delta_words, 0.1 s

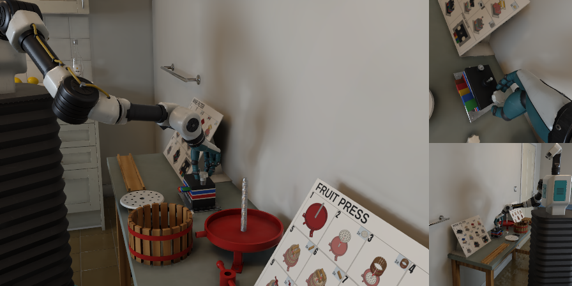R -33 475 1301, 0 100 -1, 58 1 81, 40, tips 14 19 124, 23 74 126, 6 74 126, -10 41 65, -22 39 59. Base. Camera 596, 0 27 96, 100 -1 0

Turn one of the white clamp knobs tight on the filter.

R right 1 up 1 tipaway 1 ccw 17 close 1t500500500i500500500m500500500r500500499l500500499 B500500500
